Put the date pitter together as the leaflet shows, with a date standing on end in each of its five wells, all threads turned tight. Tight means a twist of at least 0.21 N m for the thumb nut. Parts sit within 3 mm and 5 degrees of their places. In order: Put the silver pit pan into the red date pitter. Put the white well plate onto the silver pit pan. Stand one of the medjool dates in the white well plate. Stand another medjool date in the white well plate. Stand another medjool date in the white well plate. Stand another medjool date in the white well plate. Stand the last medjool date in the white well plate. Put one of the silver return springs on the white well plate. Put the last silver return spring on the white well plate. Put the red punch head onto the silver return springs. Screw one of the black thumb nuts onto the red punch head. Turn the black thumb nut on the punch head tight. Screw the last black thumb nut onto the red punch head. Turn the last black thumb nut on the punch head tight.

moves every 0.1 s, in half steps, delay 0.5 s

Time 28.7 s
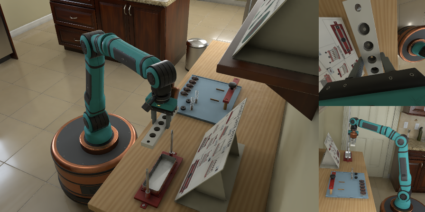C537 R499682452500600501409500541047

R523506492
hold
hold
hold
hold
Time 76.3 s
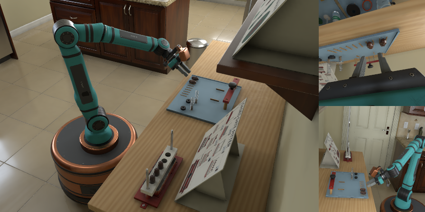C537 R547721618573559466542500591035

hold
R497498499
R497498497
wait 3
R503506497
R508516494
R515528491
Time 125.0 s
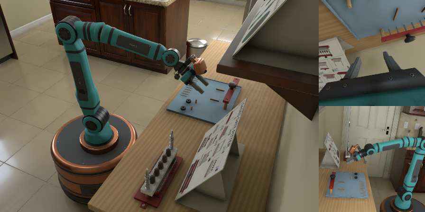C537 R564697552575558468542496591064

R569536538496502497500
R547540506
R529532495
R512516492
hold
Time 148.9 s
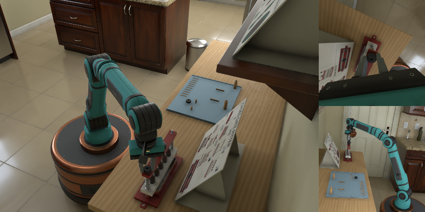C537 R491692410500600500400500496027

R499498504500630500500
R498498503499630502500
R499498504499630502500
R498498504500630500500
R498498504500630500500
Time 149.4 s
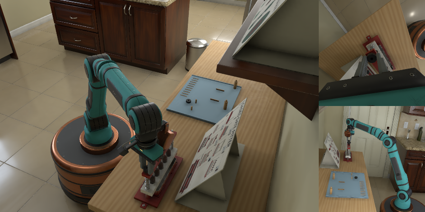C537 R491692410500600500442500582027

R499498504500630500500
R499498503501630502500
R498498504500630500500
R499498504500630500500
R498498504499630502500
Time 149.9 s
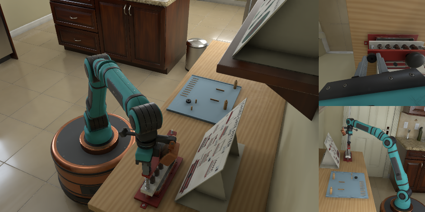C537 R491692410500600500539500592027

R499498504499630502500
R500498504500630502500
R498498502500630500500
R499498503501630502500
R499498503501630502500
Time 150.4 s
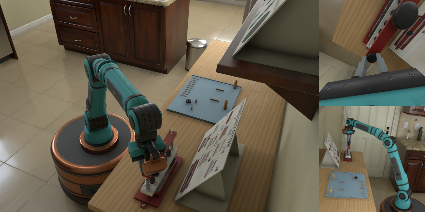C537 R491692411500600500599499516027

R500498503501630501500
R499498502500630500500
R499498502502630501500
R500498502502630500500
R498498502502630500500
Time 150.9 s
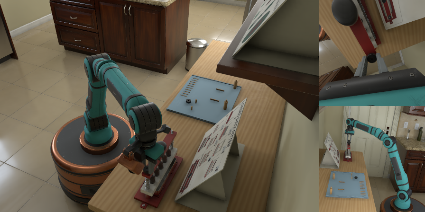C537 R491693411500600500566500425027

R498498502500630500500
R499498503500608500500
R499498503500566500500
R500498503500526500510
R500498503500506500508
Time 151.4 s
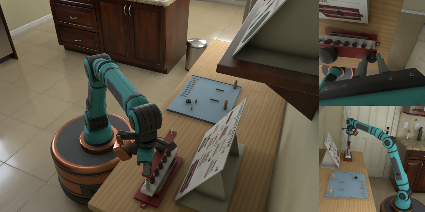C537 R491693410500600500472500404027

hold
hold
hold
hold
R497496503500478500500
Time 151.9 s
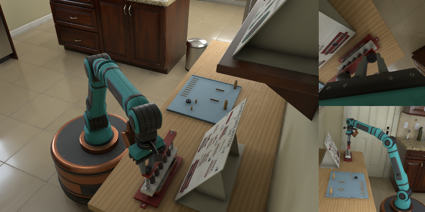C537 R491693410500600500423500437027

R499496504500436500500
R499496504500394500500
R498496504500370500500
R499496503500366500500
R499498503500366500500
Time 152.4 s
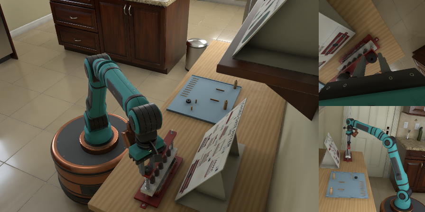C537 R491693410500600500423500437035

R501498504500366500500
R500498504498364500500
R499496504498364499500
R498496504498366499500
R500496503500366500500
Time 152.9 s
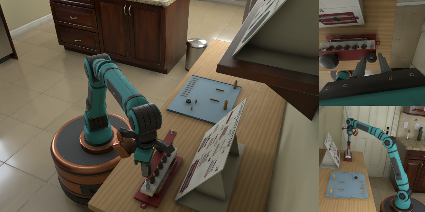C537 R491693410500600501496501400035

R500496503500366500500
R501496502500366500500
R499498502500366500500
R500498504500366498500
R499498504500366498500
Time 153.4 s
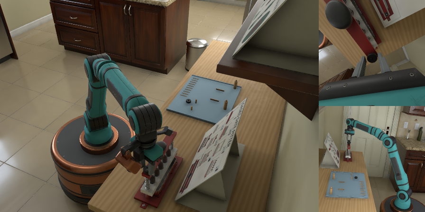C537 R491693411500600500584500446035

R499496504500366500500
R499496502500366500500
R500496503500364500500
R499496503499364498500
R499496503499366498500
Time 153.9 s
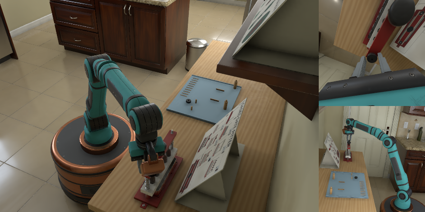C537 R491693411500600501589500546035

R500496502500366500500
R500498502500366500500
R501498502500366500500
R500496504500366500500
R500496503500366500500
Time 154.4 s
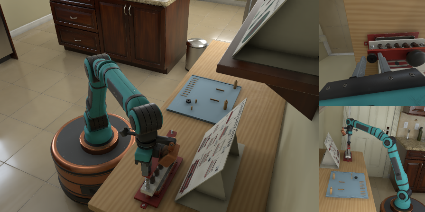C537 R491693411500600500504500600035

R500498503500366500500
R499498503500374500500
R499496504500406500500
R500496504500442500487
hold
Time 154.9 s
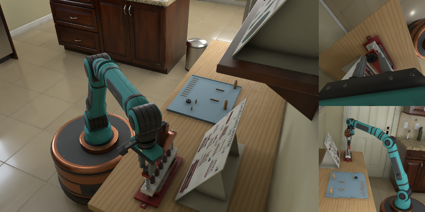C537 R491693410500600500416500554035

R500498502500492502500
hold
R500498502500500502493
R500498502500500500504
hold
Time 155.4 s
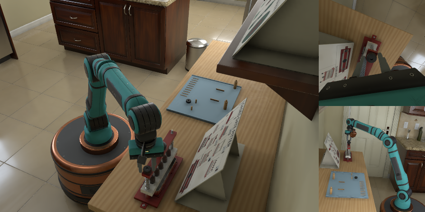C537 R491693411501600500402501481027

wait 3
R500498502500546500500
R500498502500590502500
R500498502500624502500
R498498502498630500500
R498498502498632500500
R499498503500632500500
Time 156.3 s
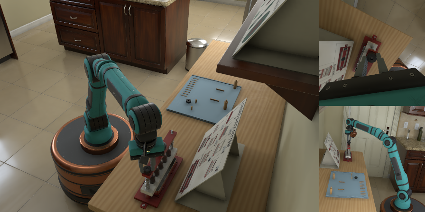C537 R491693411501600500402501480027

R498498501500632500500
R497498503500632500500
R498498503500632500500
R497498503500632500500
R498498504500632502500
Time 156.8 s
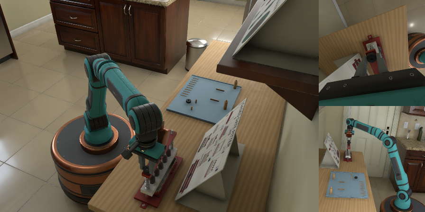C537 R491693411500600500425500567027

R498498504500632502500
R497498503501632502500
R497498504500630500500
R498498504500630500500
R497498503500632500500
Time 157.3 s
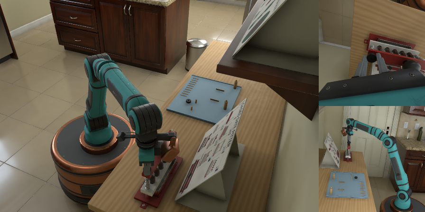C537 R491693410500600500518500598027

R498498504500632500500
R499498504500632500500
R498498504500632500500
R499498504500632500500
R499498504500630500500
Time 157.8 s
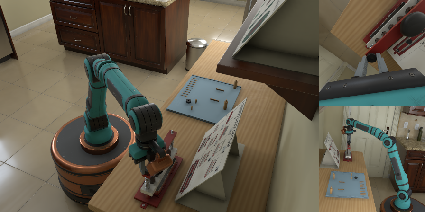C537 R491693410500600500593500537027

R499498503500630500500
R498498504501630501500
R499498504502632501500
R498498504500630500500
R499498504500630500500
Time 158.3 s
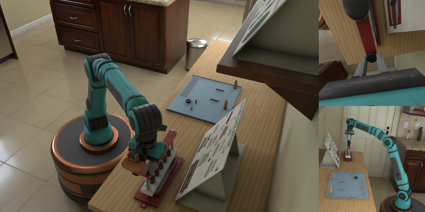C537 R491693410500600500580500440027

R500498504500630500500
R500498502502632500500
R499498503502610499500
R499498503500568500500
R500498503500526500510
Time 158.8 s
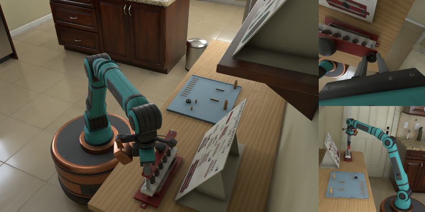C537 R491693410500600500492500400027

R500498503500506500508
hold
hold
R499496504500478500500
R500496503500434500500
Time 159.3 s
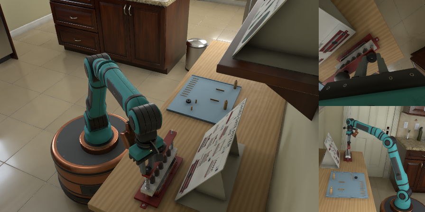C537 R491693411500600500423500437027

R500496503500394500500
R500496503500370500500
R499498503500366500500
R499498503500366500500
R498498502500366500500
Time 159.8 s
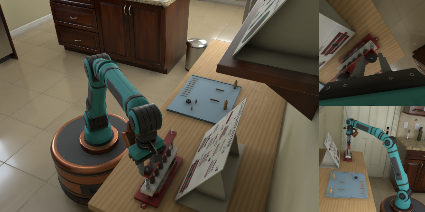C537 R491693411500600500426500432035

R500496504500366500500
R499496504498366499500
R500496504498366499500
R500496503498366499500
R500496503500366500500
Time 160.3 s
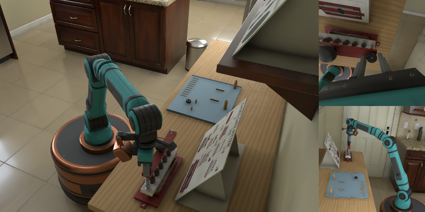C537 R491693410500600501516501401035

R499498503500366500500
R499498502500366500500
R500496504500366500500
R500496502500366500500
R499496502500366500500
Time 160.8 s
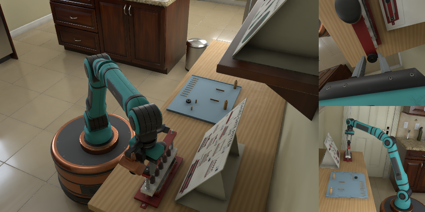C537 R491693411500600500593500464035

R499498502501366498500
R500498503501366499500
R499498503500366500500
R500496504500366500500
R499496504500366500500
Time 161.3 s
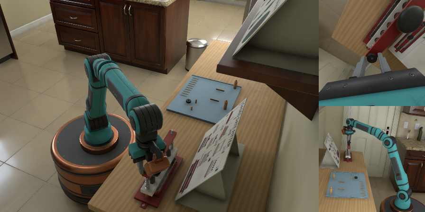C537 R491693411499600500578501562035

R500496504500366500500
R500496502500366500500
R501496503500382500500
R500496503500416500500
R500498503500454500486
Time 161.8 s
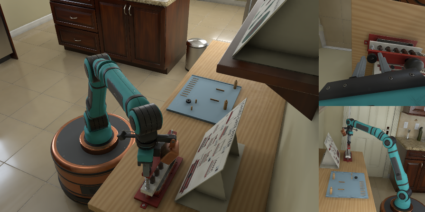C537 R491693411499600500485500599035

hold
hold
hold
hold
hold
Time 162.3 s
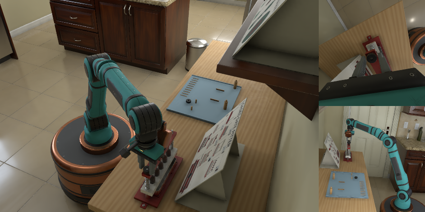C537 R491693410500600499415500552031

R499496503500544500500
R499498503500590500500
R499498503500624500500
R498498504500630500500
R498498503500630500500
R498498504500630500500
R499498504500630500500
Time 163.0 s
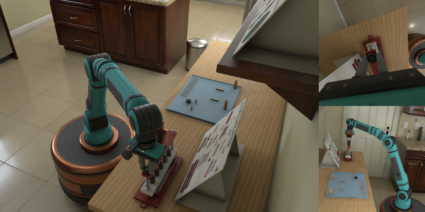C537 R491693410500600500420500560025

R498498504500630500500
R498498502500630500500
R499498503500630500500
R498498504500630500500
R499498504500630500500
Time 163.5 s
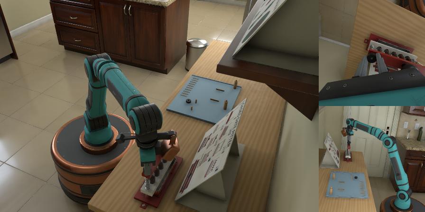C537 R491693410500600500507500600025

R498498503500630500500
R498498504500630500500
R499498504502630500500
R498498504502630500500
R498498502500630500500
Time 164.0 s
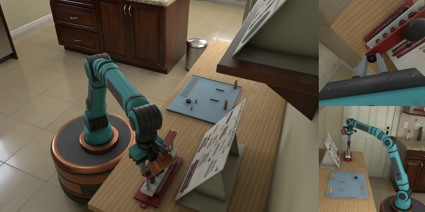C537 R491693410500600500588500547025

R499498503501630502500
R500498503501630502500
R499498504501630501500
R498498503500630500500
R499498504500630500500
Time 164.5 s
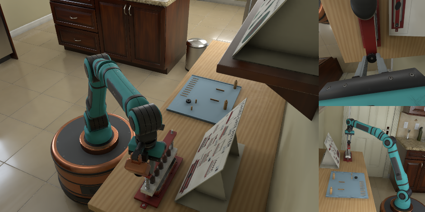C537 R491693410500600500587500450025

R497498504500630500500
R498498502500630500500
R499498502500628500500
R499498503500594500500
R500498503501550502510
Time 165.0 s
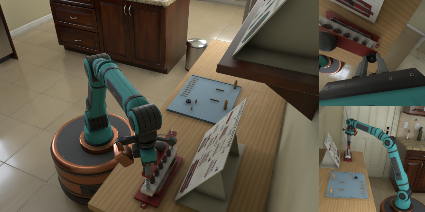C537 R491693410501600500503500400025

hold
R500496503500498500500
R499496504500462500500
R499496504500418500500
R500498503500382500500
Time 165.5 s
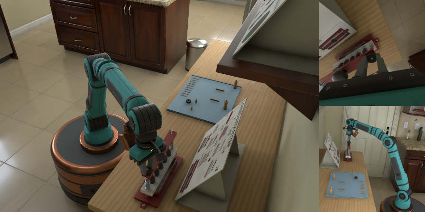C537 R491693410500600499424500435027

R500498503500368500500
R499496503500366500500
R499496504500366500500
R500496502500366500500
R499498504500366500500
